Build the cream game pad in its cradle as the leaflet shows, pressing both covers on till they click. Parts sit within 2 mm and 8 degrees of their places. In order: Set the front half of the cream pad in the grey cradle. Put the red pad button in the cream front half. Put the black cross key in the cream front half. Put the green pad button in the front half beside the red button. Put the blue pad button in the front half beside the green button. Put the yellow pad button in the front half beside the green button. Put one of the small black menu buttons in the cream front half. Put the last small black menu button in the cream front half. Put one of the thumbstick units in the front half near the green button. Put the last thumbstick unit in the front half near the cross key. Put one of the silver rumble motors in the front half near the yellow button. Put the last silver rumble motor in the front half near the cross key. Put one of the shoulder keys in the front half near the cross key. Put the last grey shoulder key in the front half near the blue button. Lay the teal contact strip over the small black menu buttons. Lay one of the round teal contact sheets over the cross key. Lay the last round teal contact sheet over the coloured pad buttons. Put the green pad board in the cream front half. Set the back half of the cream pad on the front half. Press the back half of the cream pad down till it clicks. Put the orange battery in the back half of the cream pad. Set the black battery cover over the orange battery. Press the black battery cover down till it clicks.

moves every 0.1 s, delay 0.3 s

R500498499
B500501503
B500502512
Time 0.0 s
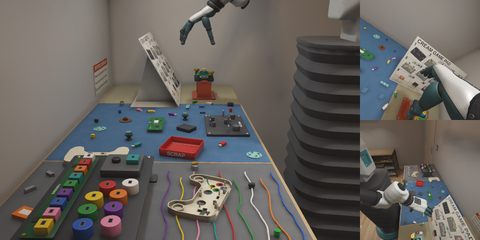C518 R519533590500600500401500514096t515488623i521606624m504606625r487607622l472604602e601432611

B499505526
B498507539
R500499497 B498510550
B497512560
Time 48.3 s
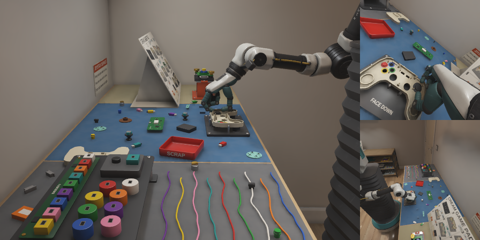C518 R533587530500600492400500493016t517525607i518567608m506544568r490541561l478540555e637543536

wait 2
R500490500
R500481500
R500477499i500501500m500500502r500500502l500500501
R501482499i499501500m500500504r500499503l500500502
R501488499m500500505
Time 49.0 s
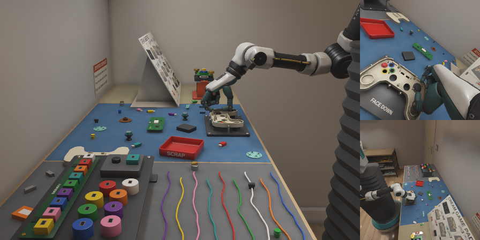C518 R533585530500600492400500493016t517525607i518568608m506544568r490541561l478540555e637543537

R500492499m500500504r500499503l500500502
hold
Rr500500502
Rm500500501l501499502
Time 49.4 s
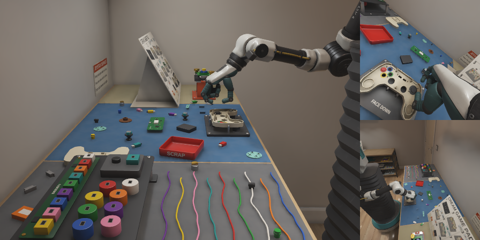C518 R533580530500600492400499493017t517525607i517569608m506543571r490540563l478540557e637542539

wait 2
B500503502
B501511508
B502523516
B503536525
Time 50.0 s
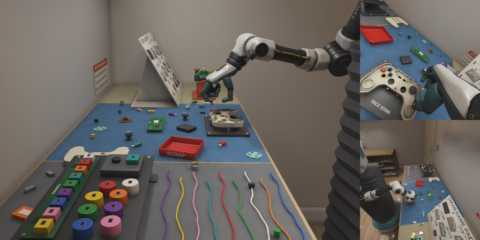C518 R533579530500600492400500493017t517525607i517569608m506543574r490540566l479539559e637542540

B503547533
B503557540
B503563545
B503567548
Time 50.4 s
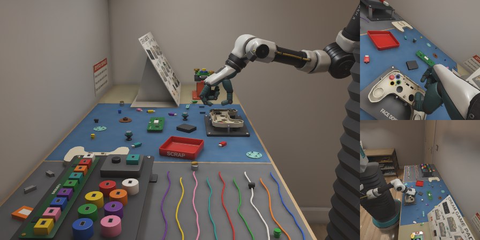C518 R531579517500600492401500489017t517524607i517569608m506543574r490540566l479539559e634542530

B503568548
B503566547
B503563545
B503557541
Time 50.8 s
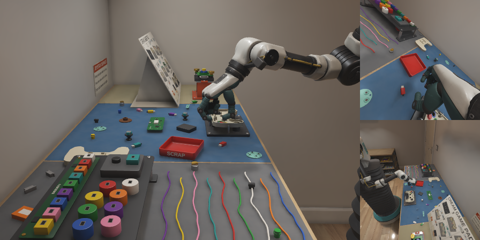C518 R528579475502600492403500477017t517525607i517569608m506543574r490540566l479539559e628542502

B503549535
B503539528
B502527519
B501514510
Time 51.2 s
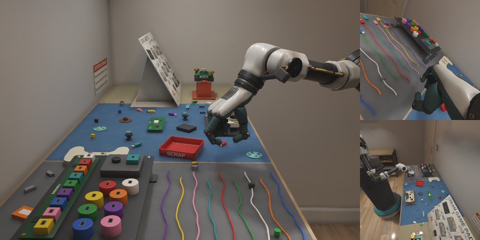C518 R530579432503600493407500464017t517525607i517569608m506543574r490540566l479539559e626542473

hold
R500499503
hold
hold
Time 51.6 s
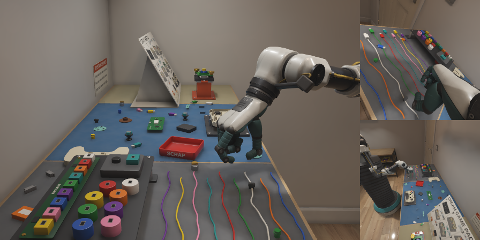C518 R533579412503600493409500459017t517525607i517569608m506543574r490540566l479539559e626542458

hold
hold
hold
hold
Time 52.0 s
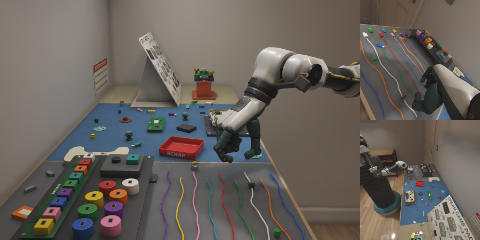C518 R532579414503600492409500459017t517525607i517569608m506543574r490540566l479539559e626542459

hold
hold
R501499497500499500500
R503500487500495501500
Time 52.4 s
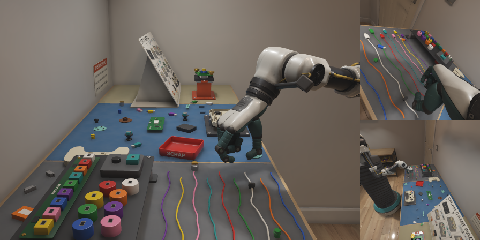C518 R533579413503600493409500459017t517525607i517569608m506543574r490540566l479539559e626542458

R505501476500490501500
R507502464501481501500
R508503457502474502500
R509504453502469503500
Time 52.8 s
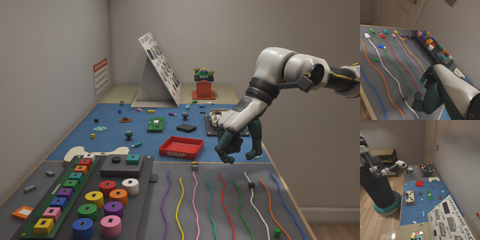C518 R533579412503600493409500458017t517525607i517569608m506543574r490540566l479539559e626542457

R509504454502467503500
R509505454502467502500
R509505455502469502500
R509506459502475502500
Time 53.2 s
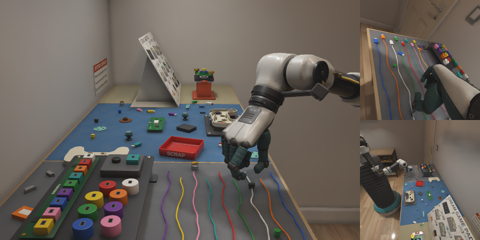C518 R536581397502600495427498431017t517525607i517569608m506543574r490540566l479539559e625545444

R508506466502482502500t500505500i501495500
R506507477501489501500t500506498i501494498m500500499r500500499l500500499
R504506487t500504499i500496499m500500501r499500500l500499500
R502504495t500506497i501493497m500500499r500500499l500500499
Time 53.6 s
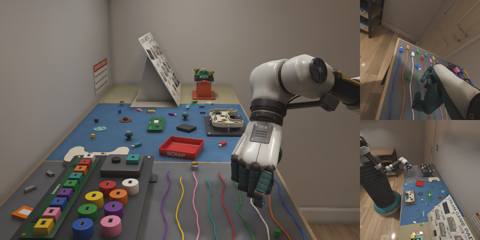C518 R538583382501600498457499410017t517525607i517569608m506543574r490540566l479539559e620545429

R501502498500500500500t500500501i500500501m500500501r500500501l500500501
Rt500503499i501494498m500500499r500500499l500500499
Rt500497501i499503501m500500501r500500501l500500501
Rt500498501
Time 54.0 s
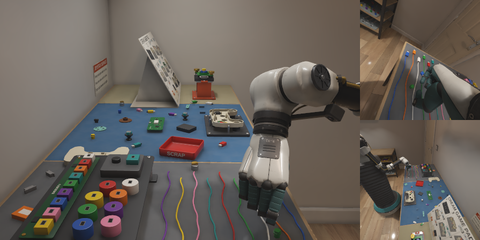C518 R540586373500600500469500405008t517531605i518563607m506543574r490540565l479539559e619545423

hold
hold
hold
hold
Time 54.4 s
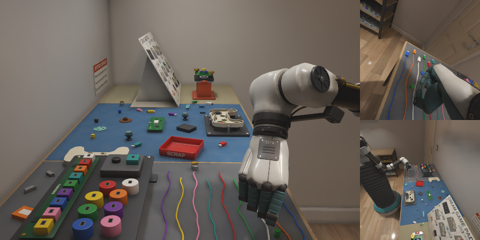C518 R540587373500600500470500405008t517530606i518563607m506543574r490540566l478539560e619545422

R502498500
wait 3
R504505497
R507512494
R507515494
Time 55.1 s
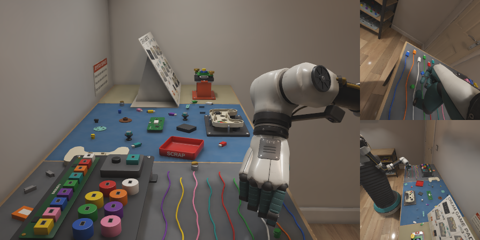C518 R540587373500600500469500405009t517530607i518564607m506543575r490540566l478539560e620545422

R504512496
R502509498
R502506499
hold
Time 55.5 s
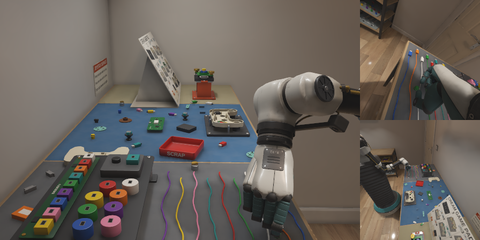C518 R542591372500600500470500405009t517530607i518564607m506543575r490540566l478539560e621545421

R501501499
hold
Rt500505500i500496501
R501498500
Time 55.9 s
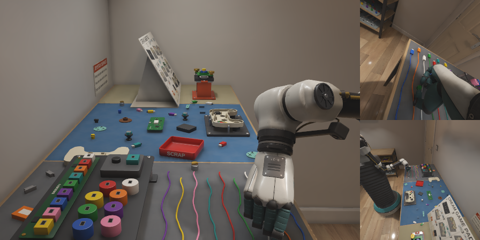C518 R542594372500600500469500405009t517530607i518564607m506543575r490540566l478539560e622546421

Ri500495500
Ri501494500
Rt500501500
Rt500499500i500499500
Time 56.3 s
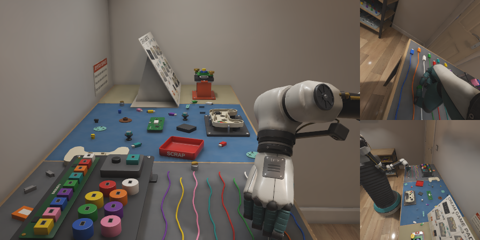C518 R542594371500600500470500405004t517534607i518561608m506543575r490540566l478539560e622546421

Rt500499498i500499498m500500498r500500499l500500499
Rm500500497r500500497l501500498
Rt501502499i501497499m500500497l501500497
Ri500498500m500500497r500500497
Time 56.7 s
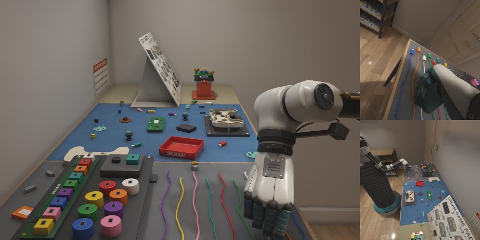C518 R542594372500600500469500405002t517534607i518558609m506543575r490540566l478539560e622546421

R501497499r500501498l500501498
R501494499m500500498
R501491499t500502499
R501488500
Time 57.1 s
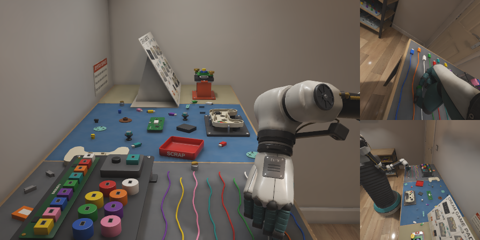C518 R542594372500600500469500405002t518534606i519557608m507543571r490540563l479539557e622546421

R501487500
R501488500
R501491499
R500493499
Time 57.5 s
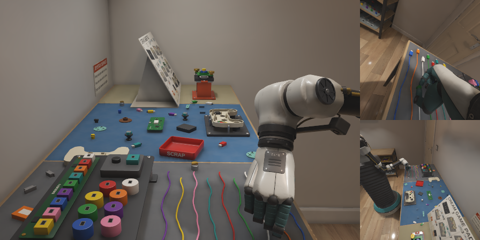C518 R542591372500600500469500405001t518534606i518557608m507543569r490541562l479540556e622546421

hold
hold
hold
R501489507500503500500
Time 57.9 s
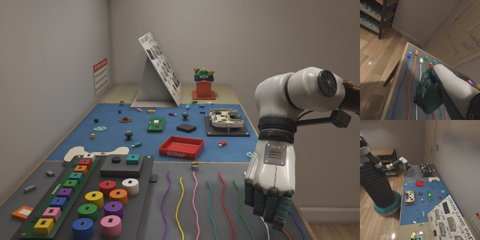C518 R542588371500600500469500405001t518534606i518557608m507543569r490541562l479540556e621545421

R500480516500506500500
R499478534500513500500
R498484549500520500500
R498492559500526500500
R497496561500530500500
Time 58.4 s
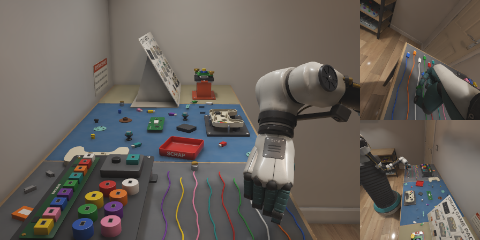C518 R542585374500600500466500406001t518534606i518557608m507543569r490541562l479540556e622546423

R497498560501533500500
R497498557501535500500
R498498554500535500500
R498499553500536500500
